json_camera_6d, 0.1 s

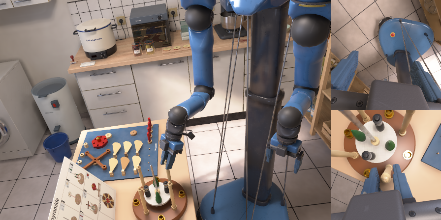R 5 226 1151, -20 92 35, -59 -39 71, 26. L 451 205 1058, 13 81 57, -75 -29 59, 94. Base. Camera 1008, -14 -81 -57
{"right": {"position": [0.005, 0.226, 1.151], "rotation": [-0.783, 0.061, -0.619, -0.589, -0.395, 0.705], "gripper": 0.026}, "left": {"position": [0.451, 0.205, 1.058], "rotation": [-0.648, 0.508, -0.568, -0.749, -0.293, 0.594], "gripper": 0.094}, "base": [0.000, 0.000, 0.000]}

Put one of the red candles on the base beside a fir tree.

{"right": {"position": [0.005, 0.226, 1.151], "rotation": [-0.783, 0.062, -0.618, -0.589, -0.394, 0.706], "gripper": 0.026}, "left": {"position": [0.451, 0.206, 1.058], "rotation": [-0.648, 0.508, -0.567, -0.749, -0.293, 0.594], "gripper": 0.094}, "base": [0.000, 0.000, 0.000]}
